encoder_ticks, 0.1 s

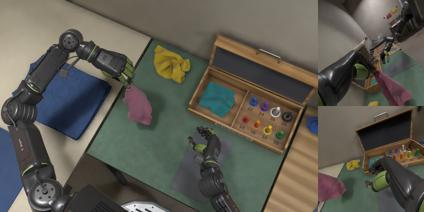R joints 27 42 -44 130 16 -58 105, 466 -59 1013, 28 77 -58, 94 -33 1, 31, tips 15 24 124, 21 70 125, 4 70 126, -13 70 121, -28 73 109. L joints 72 54 -47 84 134 -82 -57, 474 200 1189, 1 -50 -87, -1 87 -50, 0, tips 13 -47 123, 22 -51 126, 3 -45 124, -13 -47 122, -28 -49 109. Torso joints 473. Base. Camera 84 -174 2371, 29 19 -94, 45 -89 -4
2354,2523,1549,3526,2236,1383,3241,31,15,24,124,21,70,125,4,70,126,-13,70,121,-28,73,109,2865,2667,1515,3002,3574,1119,1402,0,13,-47,123,22,-51,126,3,-45,124,-13,-47,122,-28,-49,109,473,0,0,2048

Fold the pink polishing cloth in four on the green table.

2354,2523,1549,3526,2236,1383,3241,31,15,23,125,21,70,126,4,70,126,-13,70,122,-28,74,109,2864,2666,1515,3001,3574,1119,1401,0,20,-77,105,19,-29,115,5,-38,119,-13,-48,122,-28,-49,109,473,0,0,2048
